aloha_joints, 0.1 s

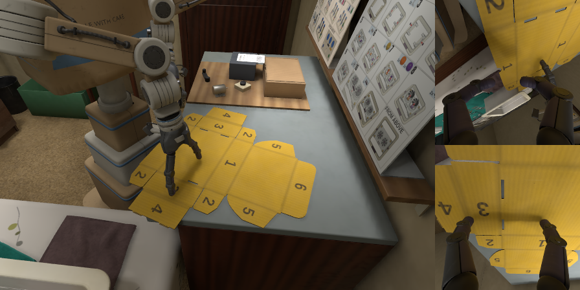R joints 101 4 -118 71 -61 9 57, 495 -114 29, 17 4 -99, -23 97 0, 123, tips 0 -71 147, 0 69 148. L joints 102 3 -104 130 -68 -35 37, 320 3 79, 40 -39 -83, 92 13 37, 40, tips 0 28 130, 0 -28 131. Torso joints 449. Base. Camera 844 -422 535, -46 58 -67, 78 62 1
[1.776, 0.053, -1.821, 2.272, -1.181, -0.605, 0.647, 0.31, 0.000, 0.028, 0.130, 0.000, -0.028, 0.131, 1.766, 0.064, -2.053, 1.244, -1.068, 0.155, 0.996, 0.97, 0.000, -0.071, 0.147, 0.000, 0.069, 0.148, 0.449, 0.000, 0.000, 0.000]

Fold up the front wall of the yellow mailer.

[1.776, 0.052, -1.821, 2.273, -1.181, -0.605, 0.648, 0.31, 0.000, 0.029, 0.130, 0.000, -0.028, 0.130, 1.725, 0.033, -2.078, 1.156, -1.039, 0.165, 0.946, 1.00, 0.000, -0.075, 0.146, 0.000, 0.074, 0.147, 0.449, 0.000, 0.000, 0.000]
